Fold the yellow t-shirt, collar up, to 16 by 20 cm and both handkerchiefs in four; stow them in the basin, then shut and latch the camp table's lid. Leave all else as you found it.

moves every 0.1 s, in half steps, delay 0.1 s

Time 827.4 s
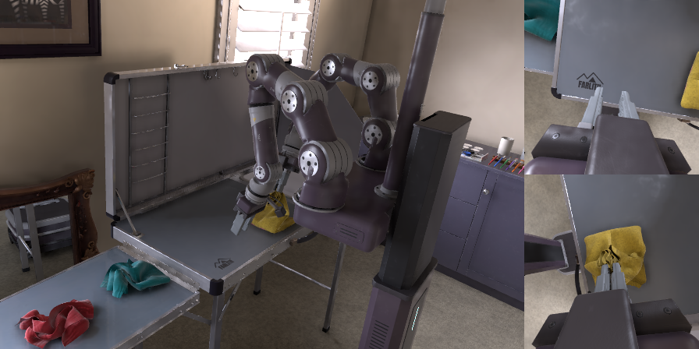C522 R534668632475589463420503560006e569555631 L505673566472594519558501582030e513551566

R522548521493500507500 L525506533502500499500
R517550518493502505500 L523504530
R515554514495502503500 L522502529
R514556510496500505500 L521502524
R510546508496500505500 L515502519
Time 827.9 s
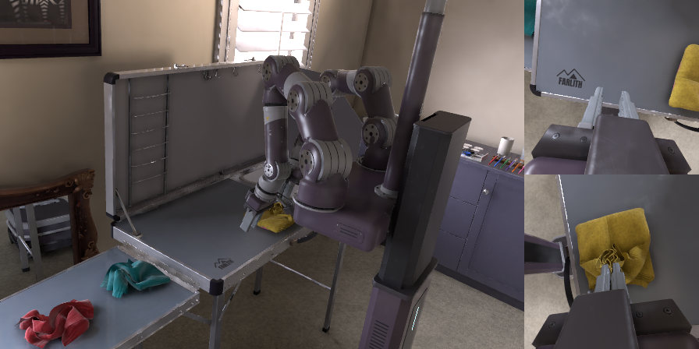C522 R538683637470585457420503560006e571570641 L511675574472594519558501582030e522552573

R507536503 L511500512
R503520501498502501500 L506500505
hold
R501498497
hold
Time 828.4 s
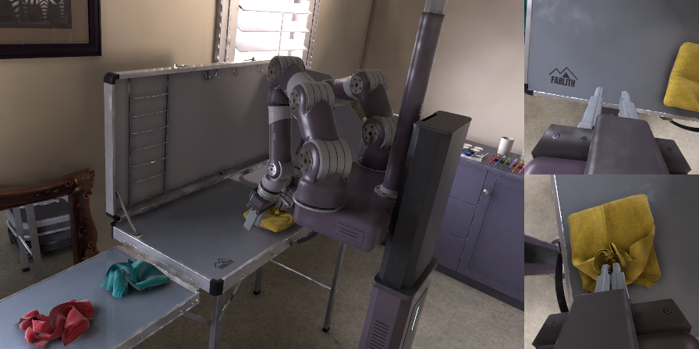C522 R539688638469584455420503560006e572576643 L513675576472594519558500582030e525552574

hold
hold
R499498496 L499498496
L498498494
R499498496
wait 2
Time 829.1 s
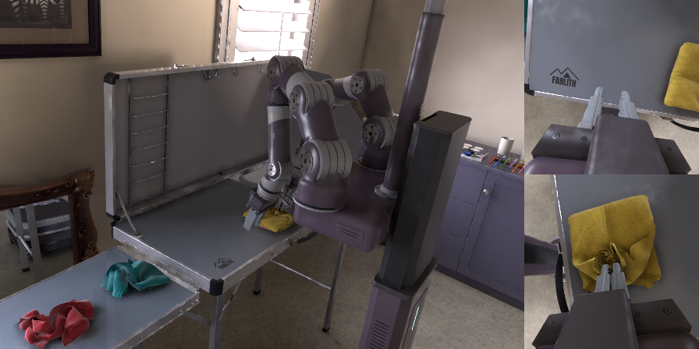C522 R539688638469584455420503560006e571576643 L512675576472594519558500582030e524552574

hold
R497484495
R492468488
R489454484
R485446479501498502500
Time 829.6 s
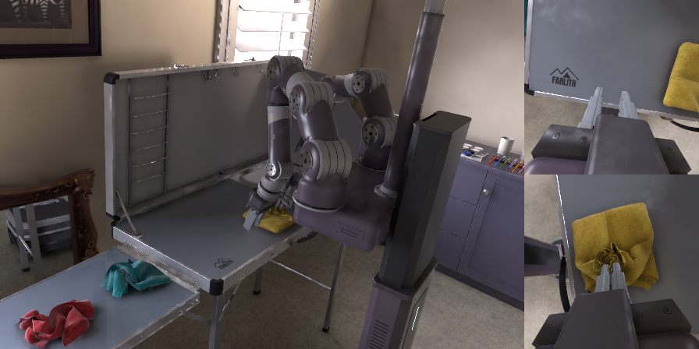C522 R537682636469584456420502560006e571570641 L512675576472594519558500582030e524552574

R482442474e493450476
R479444473502500499500e490450475 Le499502498
R477448470
R476452465502500499500
R472450463503500498500
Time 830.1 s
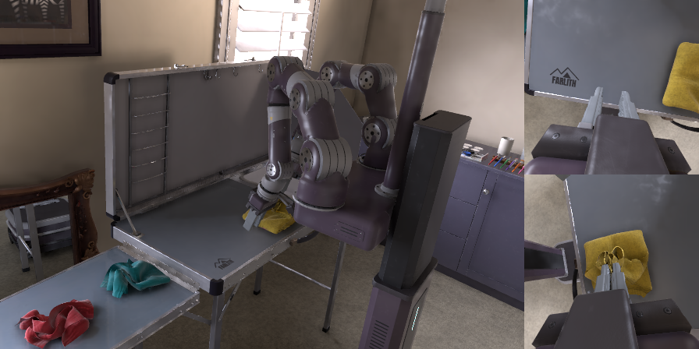C522 R531668628469585457420501560006e569557632 L512675576472594519558500582030e524552574

R468454461
R467458459502500499500
R469462458503498498500
R464462452
R462466448
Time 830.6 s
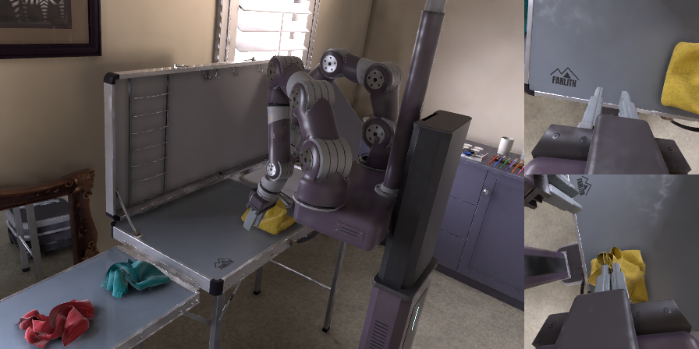C522 R522657617472587460420501560006e566547620 L512675576472594519558500582030e524552574

R472476459498500501500
R485490479497500502500
R510514510495500503500
R528534534493500505500
R534546539493500505500
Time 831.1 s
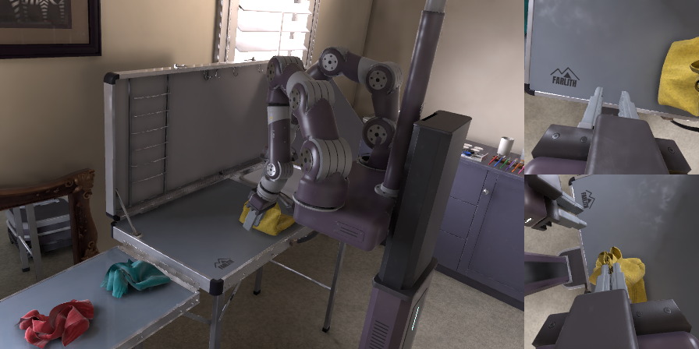C522 R521658615470585457420502560006e566549621 L512675576472594519558500582030e524552574

R532548536493502505500
R529552531495502503500
R525552526495500503500
R523554523
R519554521498500504500
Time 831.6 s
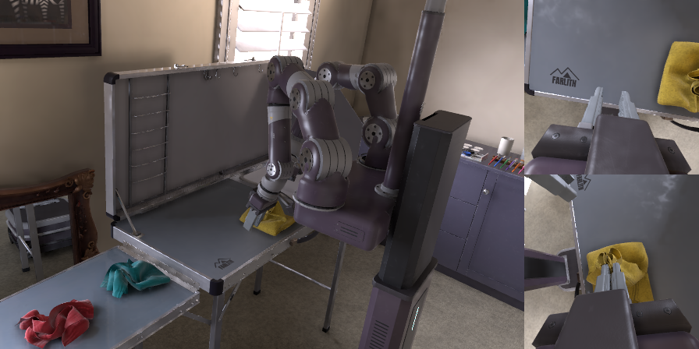C522 R528672624467582452420502560006e567562632 L512675576472594519558500582030e524552573

R518556519498500504500
R516556516497500502500
R512548511497502502500
R510534508
R505518504
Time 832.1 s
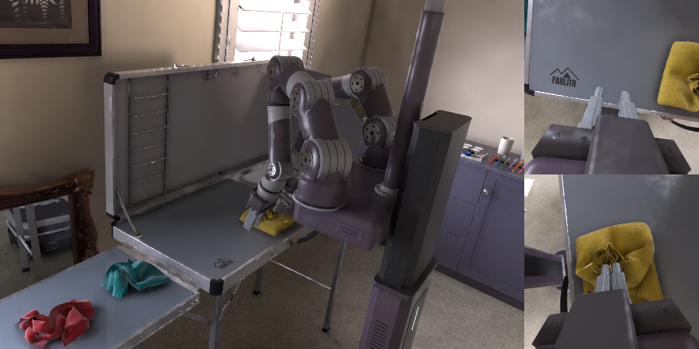C522 R532686629465579449420502560006e568576639 L512675576472594519558500582030e524552574

R502504499
hold
hold
R501498497500500500540
R502500499500500500540
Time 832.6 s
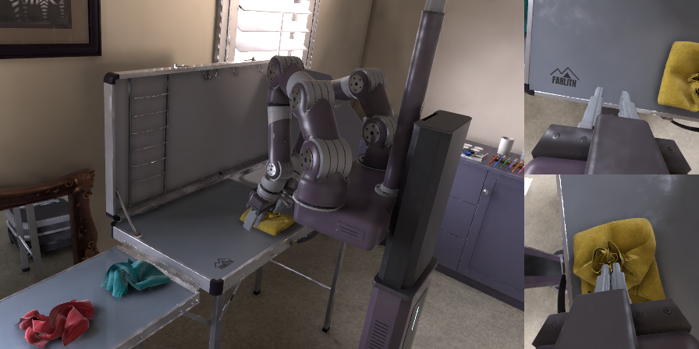C522 R532687629465579450420502560006e568577639 L512675576472594519558500582030e524552574

R502500499500500500540
R499498498500500500515
hold
hold
hold
